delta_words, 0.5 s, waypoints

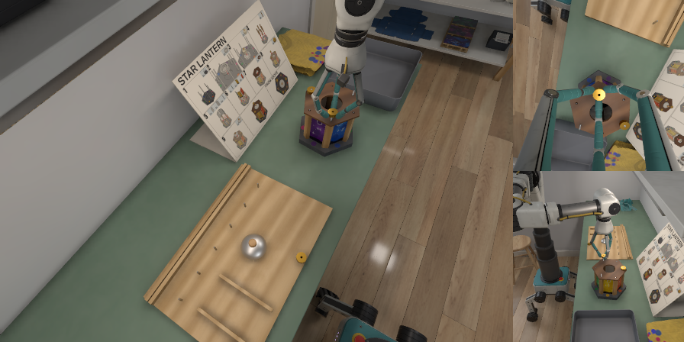R 156 536 499, 0 100 0, -72 0 69, 19, tips 0 -15 199, 15 8 199, -14 9 199. Base. Camera 706, -7 85 52, 100 8 0

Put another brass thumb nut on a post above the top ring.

R down 4 tipaway 0 close 15t500510496i485491495m514493495 B500500500
